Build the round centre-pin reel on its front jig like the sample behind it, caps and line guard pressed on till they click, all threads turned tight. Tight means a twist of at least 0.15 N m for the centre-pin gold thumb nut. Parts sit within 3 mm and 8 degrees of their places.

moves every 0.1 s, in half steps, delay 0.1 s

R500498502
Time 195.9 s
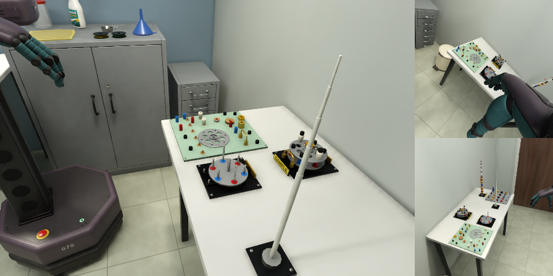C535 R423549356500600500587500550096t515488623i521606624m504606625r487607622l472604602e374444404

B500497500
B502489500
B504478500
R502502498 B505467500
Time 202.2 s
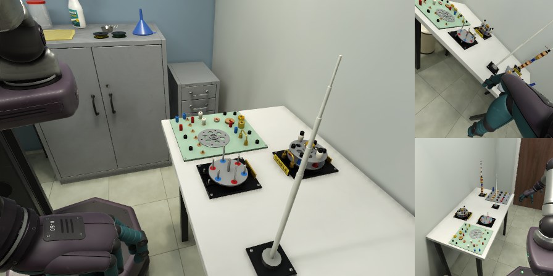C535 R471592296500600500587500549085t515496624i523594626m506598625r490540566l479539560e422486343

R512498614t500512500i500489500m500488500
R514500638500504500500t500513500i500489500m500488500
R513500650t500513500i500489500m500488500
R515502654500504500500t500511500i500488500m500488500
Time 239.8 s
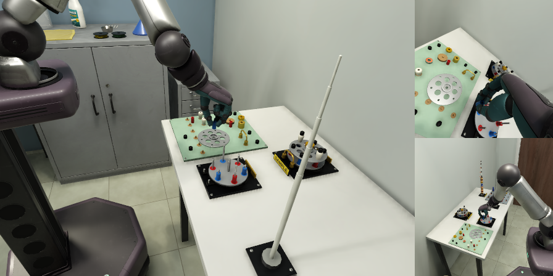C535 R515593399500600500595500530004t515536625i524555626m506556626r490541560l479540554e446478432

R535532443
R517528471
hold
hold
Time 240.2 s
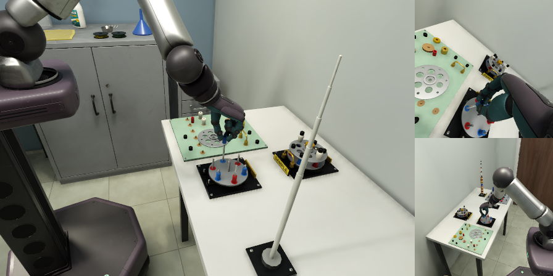C535 R521597390499600500595500530004t515536625i524555626m506556626r490541560l479540554e455484427

hold
hold
Rt499506498m500497499r500501499l500500499
hold
hold
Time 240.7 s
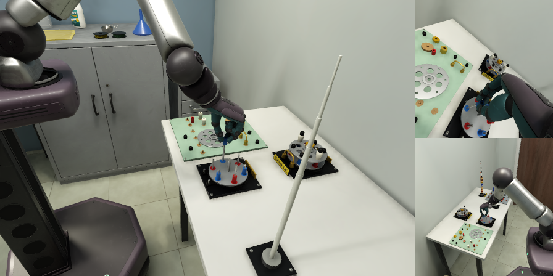C535 R521598390500600500595500530004t514536625i524555626m506556626r490541559l479540554e456485426

hold
R498498502
hold
hold
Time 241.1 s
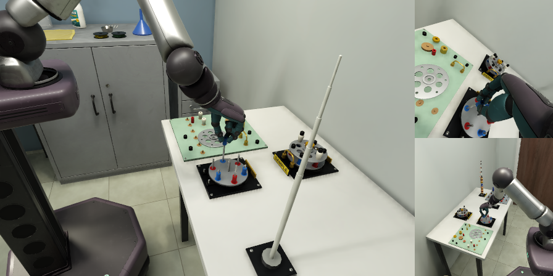C535 R521598390500600500595500530004t513536624i524555626m506556626r490542559l478540553e456485426

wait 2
R498502500
R498504500
R498508500
R498510500
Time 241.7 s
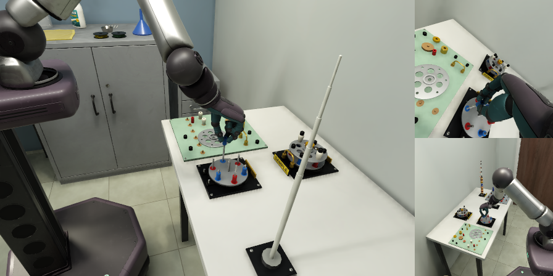C535 R521598390500600500595500530004t513536624i524555626m506556626r490542559l478540553e456485427

R498512500
R500512498
R500510498t501506498
hold
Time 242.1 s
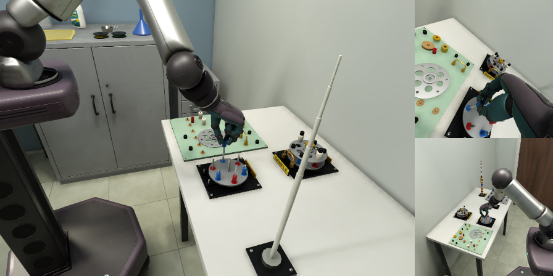C535 R521600390500600500595500530004t513536624i524555626m506556626r490542559l478540553e457486426

R498502500
hold
hold
R498514500
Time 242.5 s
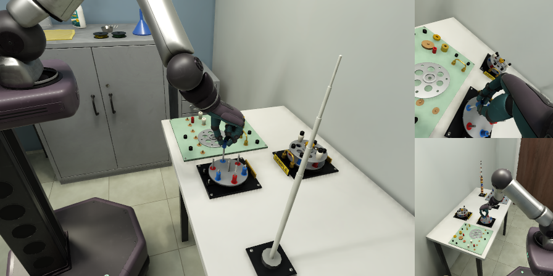C535 R521601390500600500595500530004t514536624i524555626m506556626r490542559l478540553e458487426

R498530500
R498550498
R498562498
R498560500e532544503
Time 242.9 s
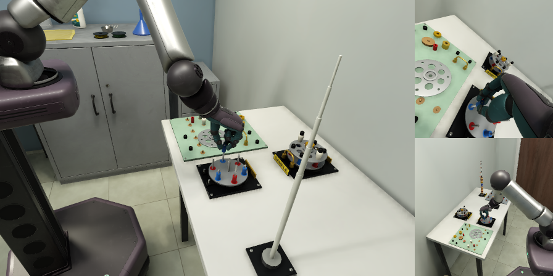C535 R521606390500600500595500530004t514536624i524555626m506556626r490542559l478540553e460489426

R498550500t501505499i500498499e528542504
R498532500t500502500i500499500m500499500
Rt500499500i500501500m500501500
Rt500497500i500503500m500503500
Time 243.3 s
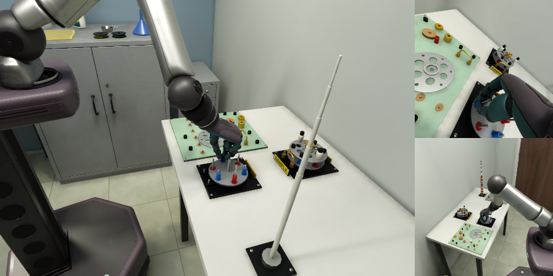C535 R521613390500600500595500530005t514536625i524555626m506556626r490542559l478540553e464495426

Rt500495500i500505500m500505500
Rt501492499i500511499m500509499r500499503l500499502
Rt501496500i500508500m500506500r500498503l501498503
Ri500504500m500503500r500498504l501498503
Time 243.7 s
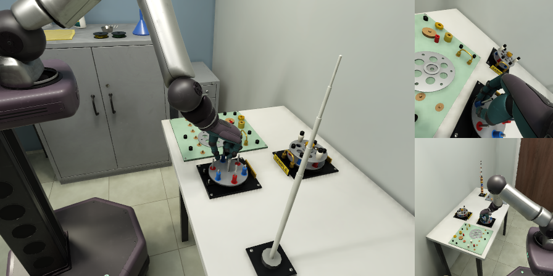C535 R521614390500600500595500530019t514529624i524563625m506563626r490541560l478540554e464496426

R498496500r500499503l501499503
R498484502500504500500l500500502
R495468510500508500500r500500502
R483456535500520500500l500500501
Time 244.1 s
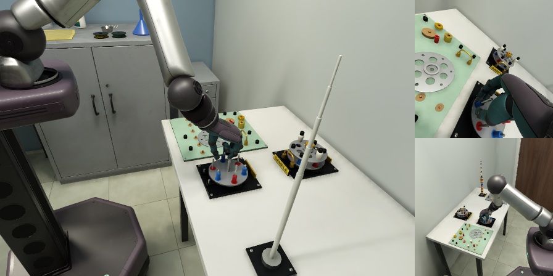C535 R521613390500600500596500529021t515529625i524565626m506565626r491539564l479538558e464496426

R470454568500530500500
R455462598500540500500r499501501l500501501
R448470616500544500500
R441480625500544500500r500501501
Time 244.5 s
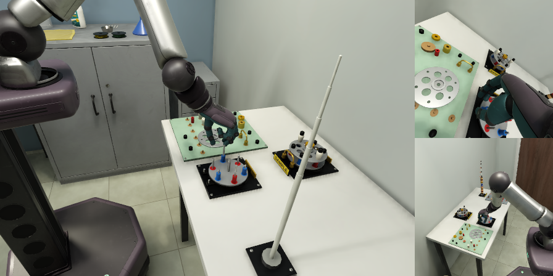C535 R518607398500600500599500517021t515529625i524565626m506565626r490540565l479538559e456488433

R438488629500544500500
R436494629500542500500
R438498629500542502500
R438504629500542502500
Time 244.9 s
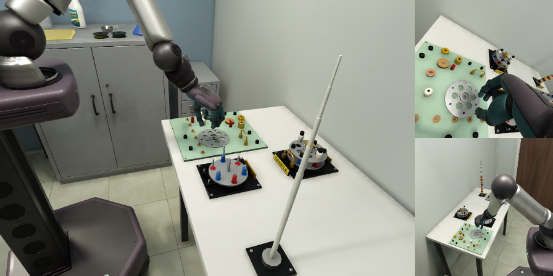C535 R508605420500600500600500490021t515529625i524565626m506565626r490540566l479539559e440483449

R440510629500544500500
R441518623500544500500e407520572
R448524612500544500500
R463528583498536500500
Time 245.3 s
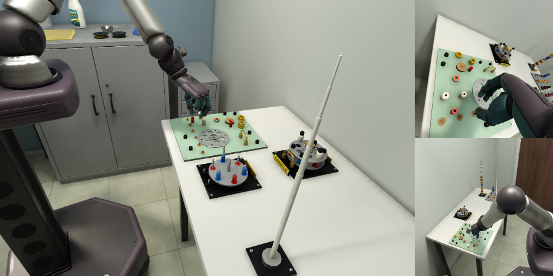C535 R500606438500600500595500470021t515529625i524565626m506565626r490541566l479539559e423484463

R477530550500528498500
R488524523500516500500
hold
R498504502
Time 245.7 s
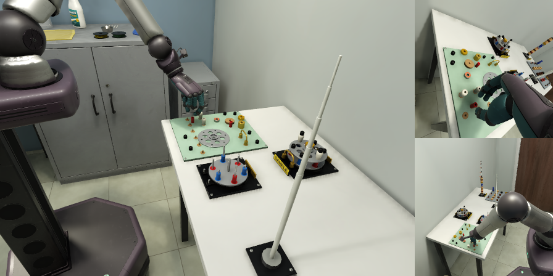C535 R495611449500600500589500454021t515529625i524565626m506565626r490541566l479539559e418487467

hold
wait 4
R500498496
hold
hold
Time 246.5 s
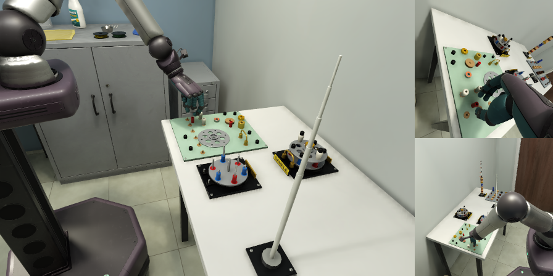C535 R495611449500600500589500454021t515529625i524565626m506565626r490541566l479539559e419487467

R500514496
R500528496e508526519
R500538496e512536525
R500538496e510538525
